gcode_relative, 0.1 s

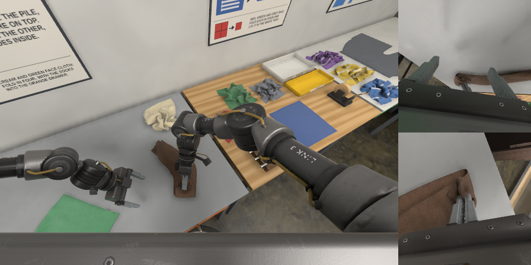R 351 62 854, -61 10 -79, -79 2 61, 4. L 322 241 878, 0 -50 -86, 100 0 0, 100. Base. Head 0 54. Camera 123 -1 1561, 58 0 -81, 0 -100 0

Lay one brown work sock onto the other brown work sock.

T1 G91 G1 X1.8 Y0.1 Z-0.8 A0.0 B0.0 C0.0 S6.2
